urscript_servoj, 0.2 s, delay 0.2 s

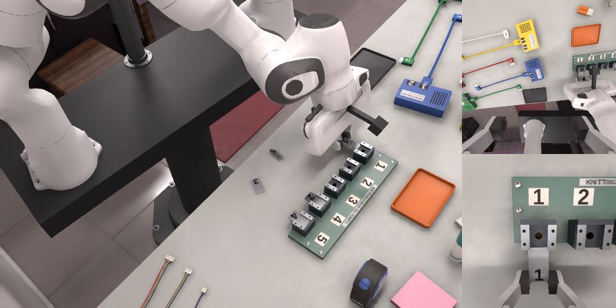R joints 38 35 6 109 -29 27 61, 534 105 832, 26 3 -97, 13 -99 0, 21. L joints 4 -1 0 110 0 71 4, 612 320 1137, 0 0 -100, 0 -100 0, 80. Camera 906 -428 1578, -53 35 -77, 65 75 -11
servoj([0.6707, 0.6178, 0.1123, 1.8994, -0.5021, 0.4648, 1.0573]) # right
rq_move(189) # right
servoj([0.0756, -0.0217, -0.0024, 1.9235, -0.0002, 1.2398, 0.0736]) # left
rq_move(0) # left

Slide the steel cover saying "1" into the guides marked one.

servoj([0.6606, 0.6366, 0.1152, 1.8679, -0.4945, 0.4753, 1.0384]) # right
rq_move(255) # right
